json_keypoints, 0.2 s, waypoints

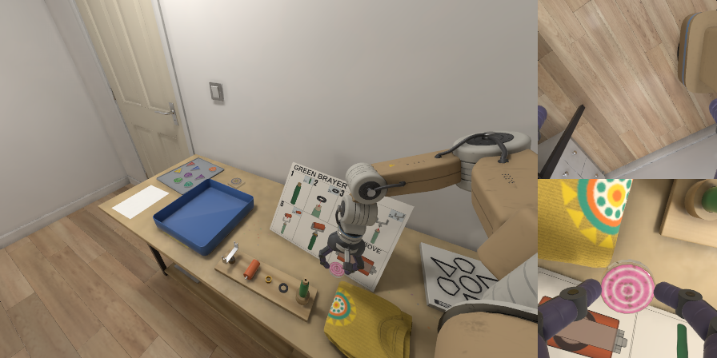R 289 -392 112, 0 0 -100, 74 67 0, 41, tips 0 -29 146, 0 29 146. L 135 616 339, 0 0 -100, 0 -100 0, 126, tips 0 75 146, 0 -74 147. Base. Head -30 35. Camera 94 -44 676, 71 -41 -58, -50 -87 0
{"right": {"points": [288.3, -391.3, 231.9, 266.1, -412.1, 111.9, 311.6, -371.2, 112.0], "thumb": [0.0, -28.8, 145.9], "index": [0.0, 29.0, 146.3]}, "left": {"points": [134.8, 615.9, 459.2, 134.6, 542.7, 339.3, 134.6, 688.8, 339.1], "thumb": [0.0, 74.5, 146.0], "index": [0.0, -74.1, 146.5]}, "base": [0.0, 0.0, 0.000], "head": [-0.521, 0.612]}

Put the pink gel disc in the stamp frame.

{"right": {"points": [287.4, -394.5, 236.8, 268.3, -407.4, 116.8, 307.4, -382.5, 116.8], "thumb": [0.0, -20.0, 144.0], "index": [0.0, 15.4, 143.2]}, "left": {"points": [134.4, 615.8, 459.1, 134.4, 542.6, 339.2, 134.2, 688.7, 339.0]}, "base": [-0.6, -0.2, 0.000]}
